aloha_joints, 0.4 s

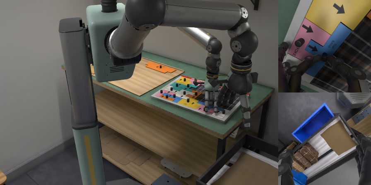R joints 3 126 -6 115 -72 31 27, 382 -501 339, 0 0 -100, 0 100 0, 126, tips 0 -75 145, 23 74 147, 0 74 147, -23 74 147. L joints 85 11 -109 77 -67 0 44, 549 36 40, -1 -3 -100, 37 93 -3, 9, tips 0 14 144, 23 -78 144, 0 -12 146, -23 -82 144. Torso joints 801. Base. Camera -60 -1249 873, 15 86 -48, 98 -20 -5
[1.477, 0.199, -1.908, 1.342, -1.174, 0.006, 0.773, 0.07, 0.000, 0.014, 0.144, 0.023, -0.078, 0.144, 0.000, -0.012, 0.146, -0.023, -0.082, 0.144, 0.057, 2.199, -0.102, 2.003, -1.248, 0.550, 0.473, 1.00, 0.000, -0.075, 0.145, 0.023, 0.074, 0.147, 0.000, 0.074, 0.147, -0.023, 0.074, 0.147, 0.801, 0.000, 0.000, 0.000]

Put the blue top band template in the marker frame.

[1.476, 0.200, -1.909, 1.342, -1.173, 0.005, 0.772, 0.12, 0.000, 0.019, 0.144, 0.023, -0.083, 0.142, 0.000, -0.017, 0.146, -0.023, -0.086, 0.142, 0.057, 2.199, -0.102, 2.002, -1.248, 0.550, 0.473, 1.00, 0.000, -0.075, 0.145, 0.023, 0.074, 0.147, 0.000, 0.074, 0.147, -0.023, 0.074, 0.147, 0.801, 0.000, 0.000, 0.000]
